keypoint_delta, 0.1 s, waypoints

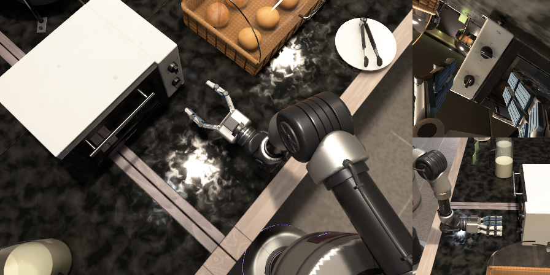R -25 816 350, -75 1 66, -63 30 -72, 88. Camera 930, -1 96 27, 100 1 0

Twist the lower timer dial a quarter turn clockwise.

R509494493519487522479507477
